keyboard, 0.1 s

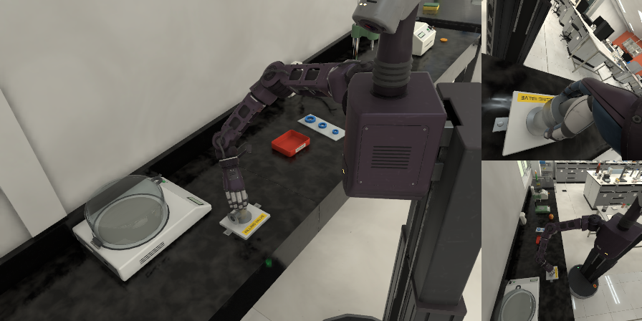R -92 873 940, 0 100 1, 23 1 -97, 61, tips 13 2 105, 18 76 105, 3 76 105, -11 76 103, -23 76 91. Base. Camera 970, -6 60 79, 99 10 0

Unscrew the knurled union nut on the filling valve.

> e12 x1
